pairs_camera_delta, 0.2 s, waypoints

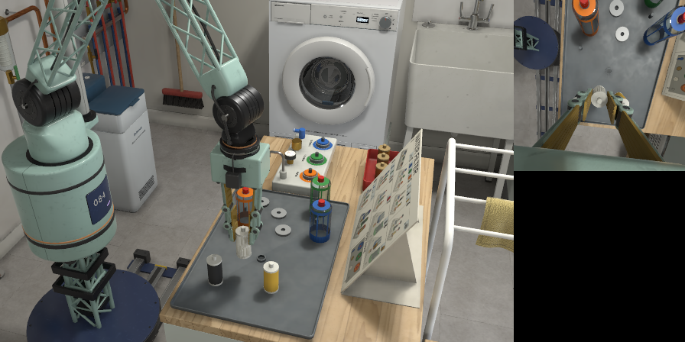R -34 151 1382, 2 84 54, 95 15 -26, 36. Base. Camera 1035, -2 -83 -55

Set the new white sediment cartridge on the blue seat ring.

position x=+24 y=-35 z=+39 rotation rx=+1.1 ry=+0.1 rz=-0.2 grip=-8 | base forward=+0 left=+0 turn_left=+0.0
